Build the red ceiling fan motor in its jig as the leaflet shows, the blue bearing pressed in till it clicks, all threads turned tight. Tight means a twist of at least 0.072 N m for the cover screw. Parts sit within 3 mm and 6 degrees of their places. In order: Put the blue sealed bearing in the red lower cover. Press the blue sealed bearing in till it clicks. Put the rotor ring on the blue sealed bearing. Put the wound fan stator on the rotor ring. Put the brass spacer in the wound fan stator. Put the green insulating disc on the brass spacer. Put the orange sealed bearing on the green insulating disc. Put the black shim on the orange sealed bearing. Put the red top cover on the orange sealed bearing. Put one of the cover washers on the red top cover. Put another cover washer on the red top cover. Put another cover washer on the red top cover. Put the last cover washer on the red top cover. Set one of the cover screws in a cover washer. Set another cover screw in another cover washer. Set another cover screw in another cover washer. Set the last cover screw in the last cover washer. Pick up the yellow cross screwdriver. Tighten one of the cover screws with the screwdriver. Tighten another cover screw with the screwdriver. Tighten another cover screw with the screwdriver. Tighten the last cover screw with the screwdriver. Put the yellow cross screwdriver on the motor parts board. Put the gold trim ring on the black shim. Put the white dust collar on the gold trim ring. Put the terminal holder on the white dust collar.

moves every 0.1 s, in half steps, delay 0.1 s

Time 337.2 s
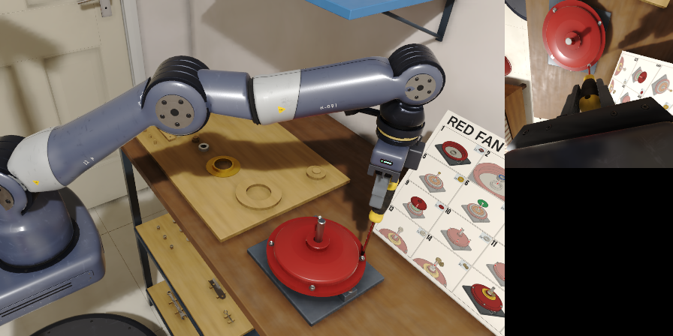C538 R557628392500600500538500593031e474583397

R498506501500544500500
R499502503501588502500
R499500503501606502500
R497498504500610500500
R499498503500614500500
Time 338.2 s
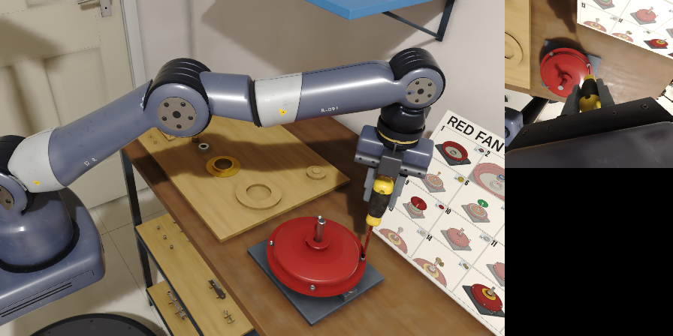C538 R558629392500600499588500453031e475584397

R500498500502612499500
R502498499500612500500
R501498497500614500500
R498498496502612499500
R498498496501612497500
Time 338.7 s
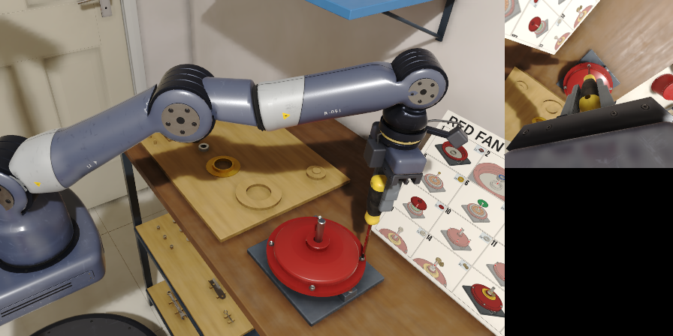C538 R559629391499600500503500400031e476586397

R499498498500612500500
R499498498500612500500
R496498497500604500500
R496498497499566498500
hold
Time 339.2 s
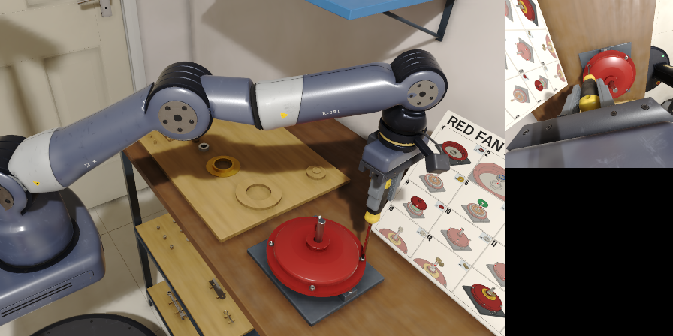C538 R558629391500600500418500442031e476585396

hold
R499498498500502500500
hold
hold
R497500499
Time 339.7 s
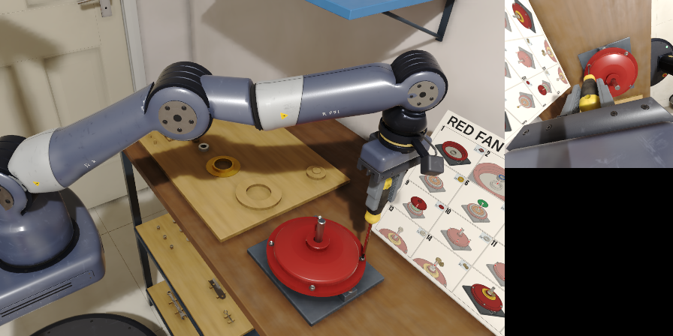C538 R558629391500600501416500446031e475585396

R497502499
R499504498
R500504500
hold
hold
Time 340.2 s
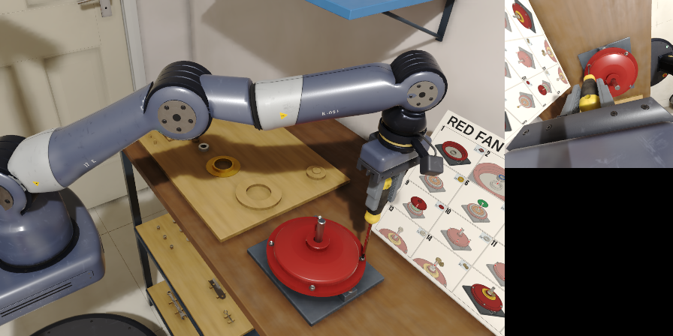C538 R558629391500600501416500446031e475585396

R497504499497530499500
R497504499498558501500
R497504499500570500500
R496504497500566500500
R497504499498544501500
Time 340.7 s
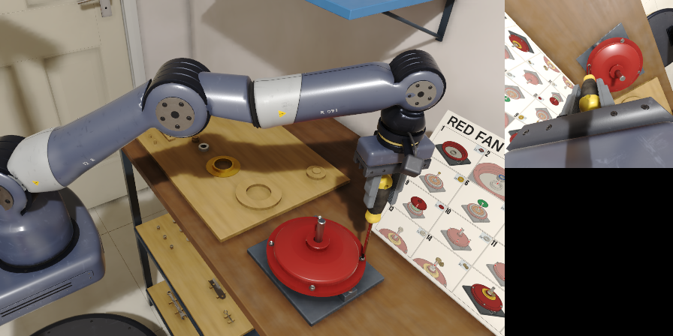C538 R558629391500600501402500483031e475584396

hold
hold
hold
R497488499500494500500
R496472502500482500500
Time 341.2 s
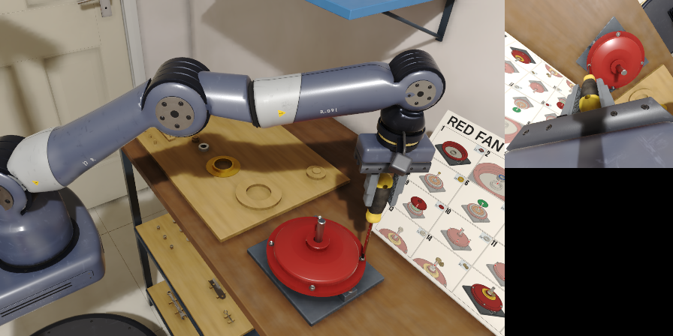C538 R558629391500600500400500494031e475584396

R488464512500454500500
R481470520500424500500
R478476524499408498500
R480484523499406498500
R482488522500404500500
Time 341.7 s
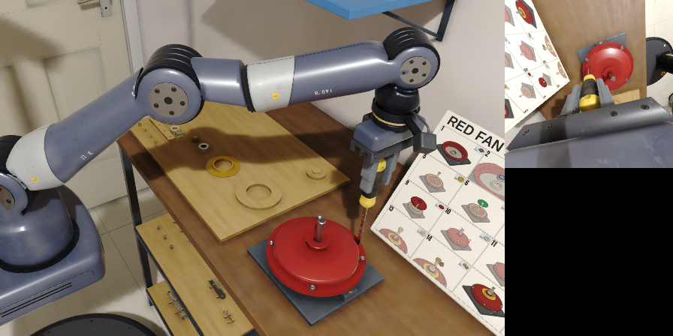C538 R555622395500600500421500439031e472579398

R484492519501404502500
R484494519502402499500
R485494516502404499500
R485494514500404500500
R487496515500404500500
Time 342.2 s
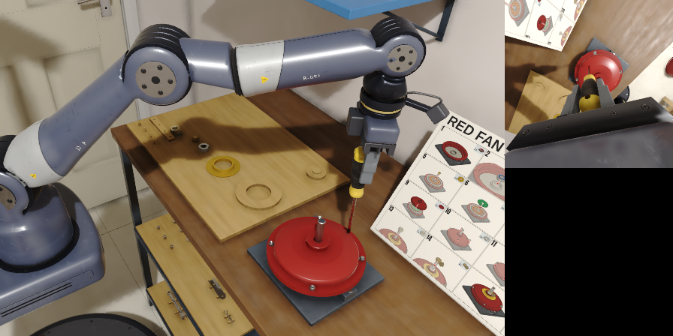C538 R551621400500600500500500400031e468573401

R487496515500402500500
R486496513499404498500
R486496513501404497500
R486496513502402499500
R489496514500402500500
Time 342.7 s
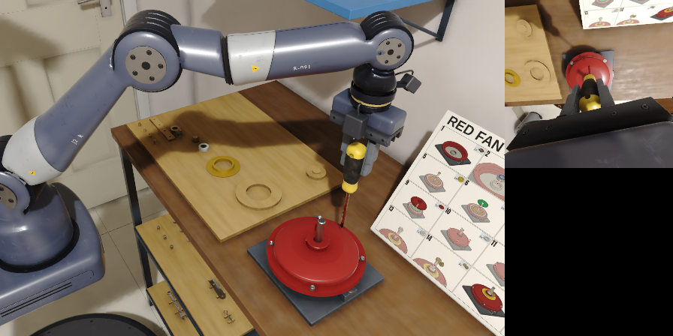C538 R548620404500600500579500439031e464568402

R487498515500402500500
R485498516500404500500
R485498514500404500500
R485498516501404497500
R484500519502402499500
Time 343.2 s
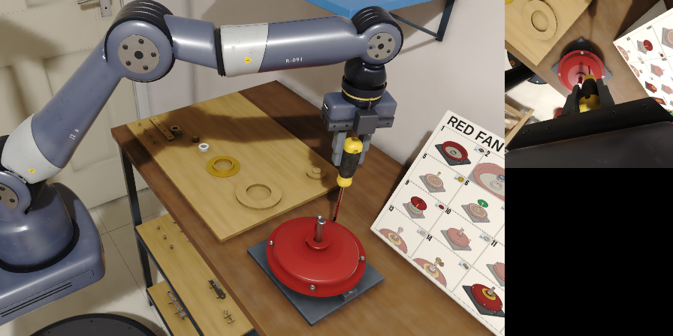C538 R545620408500600500597500525031e461565404

R481500520500402500500
R482502522500404500500
R479504526501408497500
R476508529502414499500
R477512526500436500500
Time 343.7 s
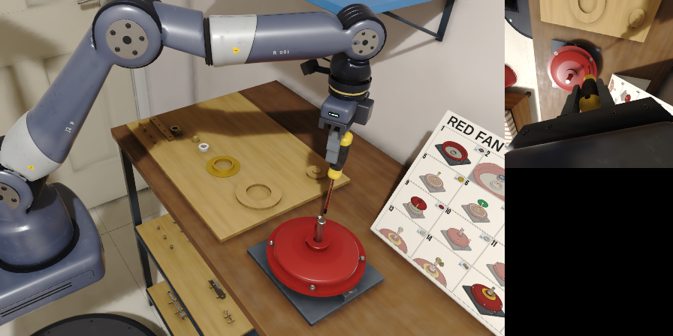C538 R541622415500600500541500591031e457561407

R484514519500462500500
R491508509500482500500
hold
R497498499
hold
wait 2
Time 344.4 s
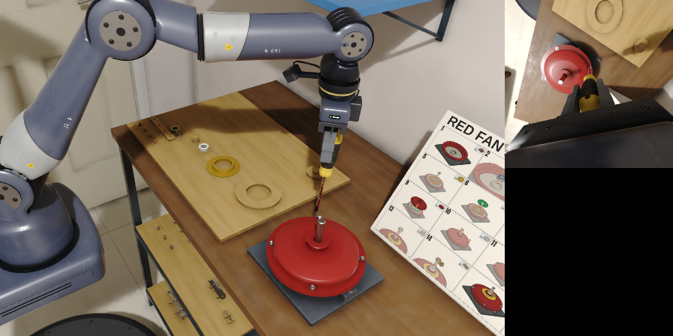C538 R538624418500600500517500599031e454559408

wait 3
R505508497
R511516495
R509520496
R504516498
R499508498
hold
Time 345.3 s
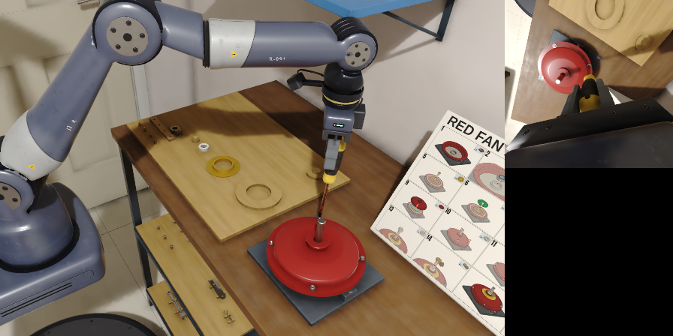C538 R540628418500600500517500599031e456561408

R497504499
hold
R497504499500508500500
R498504501500550500500
R499504503498594501500
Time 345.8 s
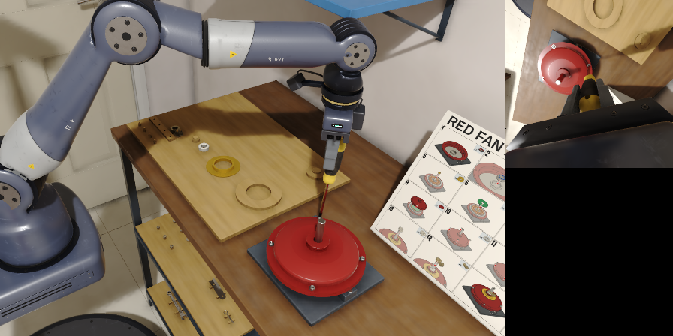C538 R540628417501600500532499595031e456561408

R501504502499616503500
R500504500501620502500
R500504500500620500500
R498504501500620500500
R500504500500620500500
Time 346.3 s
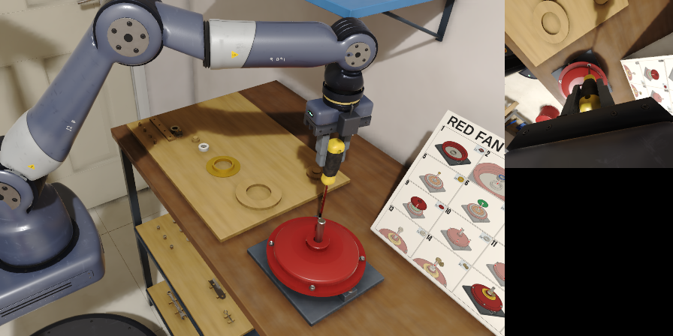C538 R540628418500600500599500515031e457561409

R499502498500622500500
R500502500500620500500
R499502498500620500500
R499502498501618502500
R499502498501620502500
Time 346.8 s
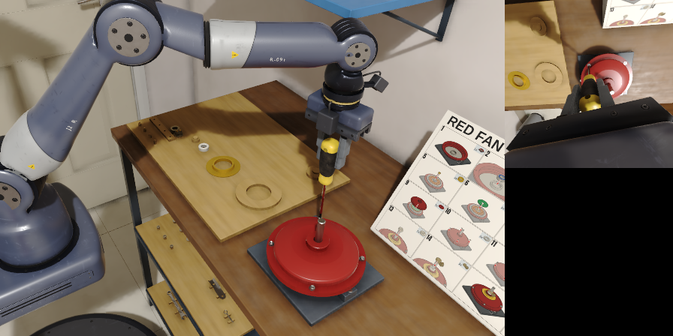C538 R541628418500600500557500418031e457561408

R499502498500622500500
R497502499498620501500
R499502498500622500500
R499502498500620500500
R497502499500620500500
